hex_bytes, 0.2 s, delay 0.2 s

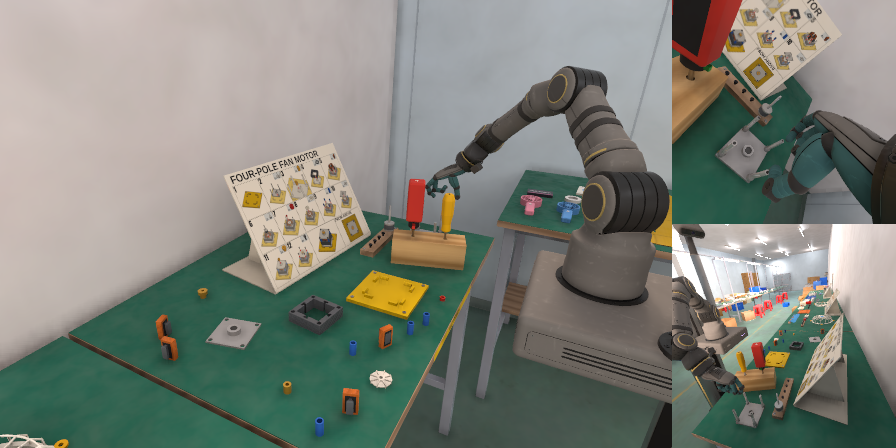R 314 451 1222, 0 100 -1, -88 0 47, 24, tips 13 14 91, 13 65 92, 5 37 63. Base. Camera 577, 0 40 92, 100 -1 0

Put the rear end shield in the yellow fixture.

7DB833841800800800B32800800800800800800800800800800800800
